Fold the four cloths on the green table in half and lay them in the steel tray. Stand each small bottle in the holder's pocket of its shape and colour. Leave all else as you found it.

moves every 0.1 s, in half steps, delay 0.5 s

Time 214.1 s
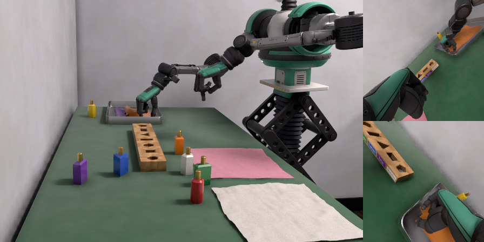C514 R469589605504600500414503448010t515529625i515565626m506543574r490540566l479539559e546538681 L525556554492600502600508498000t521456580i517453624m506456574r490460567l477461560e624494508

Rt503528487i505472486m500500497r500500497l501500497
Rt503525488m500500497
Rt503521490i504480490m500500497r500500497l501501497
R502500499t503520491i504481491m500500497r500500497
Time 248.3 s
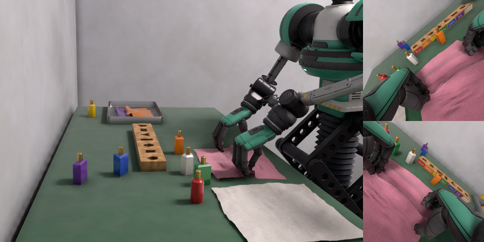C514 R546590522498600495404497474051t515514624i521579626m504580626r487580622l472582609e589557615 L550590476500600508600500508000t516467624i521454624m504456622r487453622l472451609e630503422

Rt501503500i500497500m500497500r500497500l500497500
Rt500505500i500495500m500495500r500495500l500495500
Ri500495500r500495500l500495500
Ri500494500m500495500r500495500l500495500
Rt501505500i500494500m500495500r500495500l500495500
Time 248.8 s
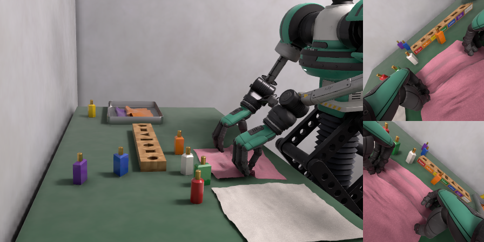C514 R546590522500600495404498474051t515514625i521579626m504580625r487580622l472582609e588557614 L550590476500600508600500508000t516467624i521454624m504456622r487453622l472451609e630503422

Rt501506500i500494500m500495500r500495500l500495500
Ri500494500m500495500r500495500l500495500
Ri500494500m500495500r500495500l500495500
Rt501502500i500494500m500495500r500495500l500495500
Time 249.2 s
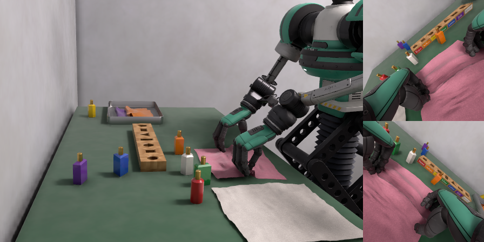C514 R546590522500600495404498474046t514515625i521575626m504576625r487575622l472577609e588557614 L550590476500600508600500508000t516467624i521454624m504456622r487453622l472451609e630503422

R498508501i500494500m500494500r500495500l500495500
Ri500494500m500494500r500495500l501495500
Ri500494500m500494500r500495500l501495500
Ri500493500m500494500r500495500l500495500
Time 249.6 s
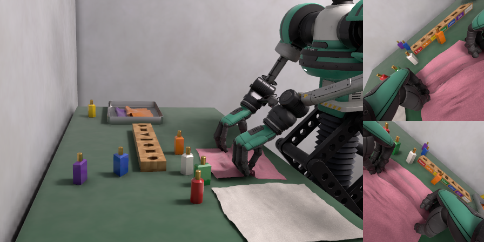C514 R546590522500600495404499473039t514515625i521567626m504571625r487569622l472571609e588557614 L550590476500600508600500508000t516467624i521454624m504456622r487453622l472451609e630503422

Rt501503499i500493499m500494499r500495500l500495500
Ri500493499m500494499r500495500l500495500
Ri500494499m500495500r500495500l500495500
Ri500495499m500495500r500495500l500495500
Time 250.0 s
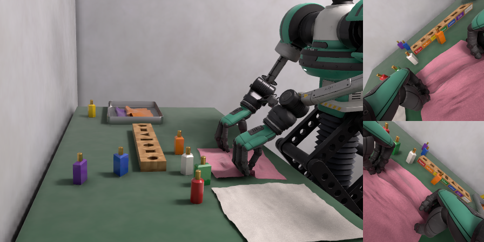C514 R546590522500600495404498473033t514515625i521559626m504565626r487562622l472565609e588557614 L550590476500600508600500508000t516467624i521454624m504456622r487453622l472451609e630503422

Ri500496499m500496500r500495500l500495500
Rt501512499m500499499r500495500l500495500
Rt502528495i499491496m501495498r500495500l500495500
Rt504541487i498484492m501492496
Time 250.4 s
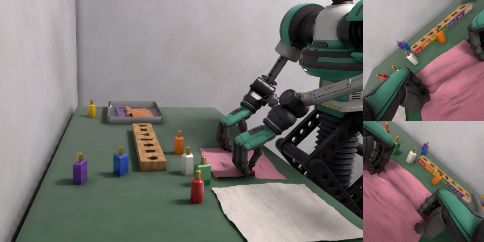C514 R546590522500600495404499473026t514515624i521551625m504559625r487556622l472558609e588557614 L550590476500600508600500508000t516467624i521454624m504456622r487453622l472451609e630503422

Rt504539485i497483491m501490496
Ri497483491m500491497
Rt504533486
Rt504534484m500491497
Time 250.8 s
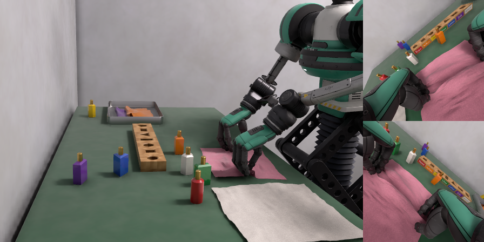C514 R546590522500600495404498473018t515518624i521546624m504556624r487550622l472552609e588557614 L550590476500600508600500508000t516467624i521454624m504456622r487453622l472451609e630503422

Rt504535484i497481490m501490497
R501502502t504536483 L500500500
R501500502 L500498500
R500498500t504536483m498491496 L500496500
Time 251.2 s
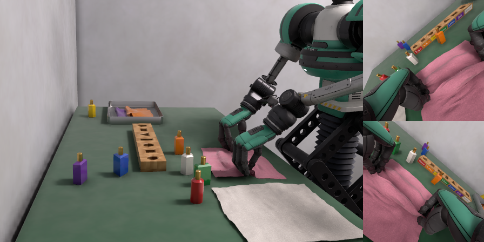C514 R546590522500600495404498474001t515532623i521545624m504549623r487547622l472549609e589557614 L550590476500600508600500508000t516467624i521454624m504456622r487453622l472451609e630503422

R500496500 L498492501
R500492500 L498490501
R500488500t504537483m498490495 L500488500
R500484500 L500484500
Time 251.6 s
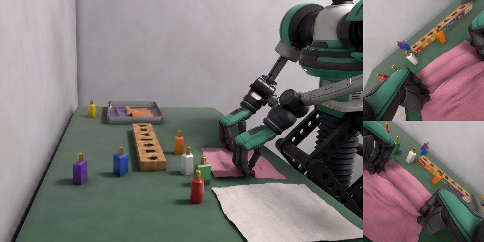C514 R546590522500600495404498474000t516532623i521546624m507547624r487547622l472549609e589557614 L550590476500600508600500508000t516467624i521454624m504456622r487453622l472451609e630503422

R500480500 L500480500
R500478500t504537482 L500478500
R499476498m500489494e489494497 L501478502
R501476498 L501478502
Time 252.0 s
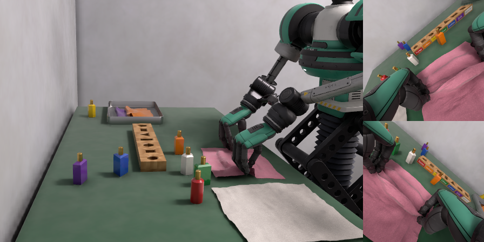C514 R546589522500600495404498474000t516532623i521545624m507547625r487547622l472549609e588557614 L550589477500600508600500508000t516467624i521454624m504456622r487453622l472451609e630502422

R500478500 L500478500
R500482500t505538482 L500480500
R500484500 L500484500
hold
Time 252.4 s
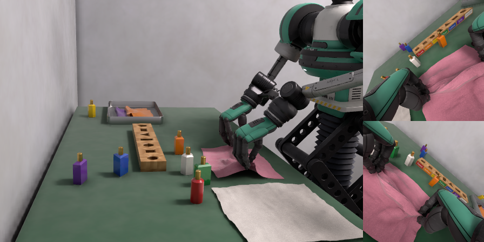C514 R546585522500600495404498474000t515532624i521546624m505547625r487547622l472549609e588557613 L550584477500600508600500508000t516467624i521454624m504456621r487453622l472451609e632501422

R500498500
hold
hold
hold
